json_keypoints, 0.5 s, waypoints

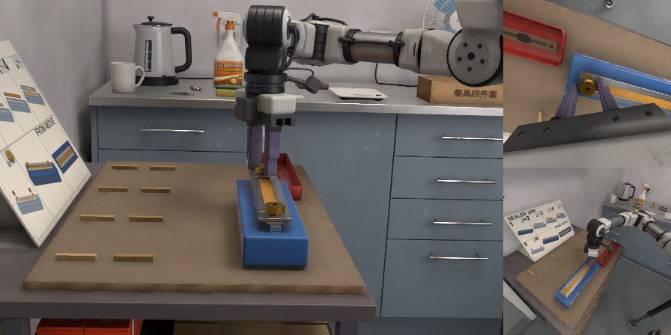R 581 220 91, -1 0 -100, -74 68 1, 37. Base. Camera 316 1296 349, 25 -94 -23, -96 -26 4
{"arm": {"points": [582.1, 220.0, 210.9, 602.5, 201.0, 90.7, 560.3, 239.6, 91.1]}, "base": [0.0, 0.0, 0.000]}

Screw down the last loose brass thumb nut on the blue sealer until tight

{"arm": {"points": [582.4, 219.7, 210.0, 598.1, 210.5, 89.8, 565.1, 229.9, 90.1]}}
